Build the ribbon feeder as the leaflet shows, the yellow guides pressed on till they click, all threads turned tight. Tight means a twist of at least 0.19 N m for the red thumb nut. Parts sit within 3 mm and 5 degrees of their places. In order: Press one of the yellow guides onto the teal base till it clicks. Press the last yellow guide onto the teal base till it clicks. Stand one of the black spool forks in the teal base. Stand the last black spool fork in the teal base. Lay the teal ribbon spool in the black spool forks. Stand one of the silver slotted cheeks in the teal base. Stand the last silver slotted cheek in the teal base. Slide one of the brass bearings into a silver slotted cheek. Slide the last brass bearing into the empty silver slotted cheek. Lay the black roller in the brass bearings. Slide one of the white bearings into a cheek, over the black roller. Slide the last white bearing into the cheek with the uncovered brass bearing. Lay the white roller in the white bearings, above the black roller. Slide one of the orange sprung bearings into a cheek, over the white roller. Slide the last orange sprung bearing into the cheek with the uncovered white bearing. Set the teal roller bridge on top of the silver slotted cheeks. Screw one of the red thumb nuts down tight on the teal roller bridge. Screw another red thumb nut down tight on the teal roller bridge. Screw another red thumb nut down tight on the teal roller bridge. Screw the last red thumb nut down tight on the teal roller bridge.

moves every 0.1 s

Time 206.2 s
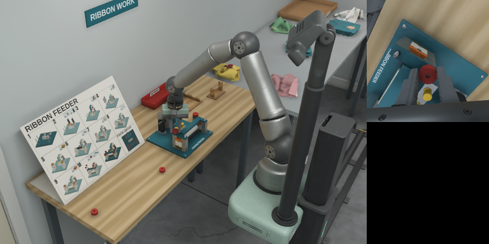C536 R494772608501600500400501507025e555655577

R500501500501557500500
R500501500501557500500
R500501500500556500500
R500501500500556500500
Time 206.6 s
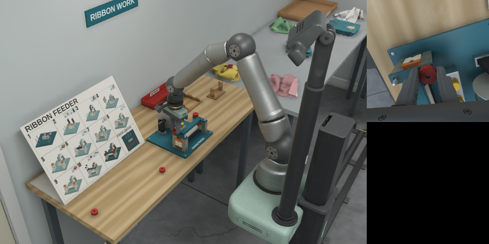C536 R494772608500600500441500581025e551654571

R500501500500557500500
R500501500500557500500
R500501499500556500500
R501501499500556500500
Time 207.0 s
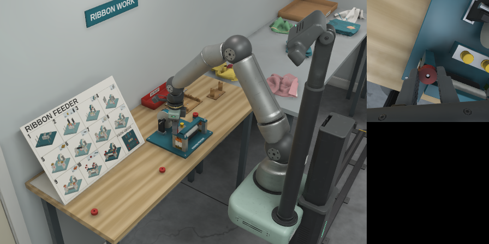C536 R494772608500600500525500597025e547653566

R501501499500556499500
R501501499500556499500
R500501499500557499500
R500501499500557499500
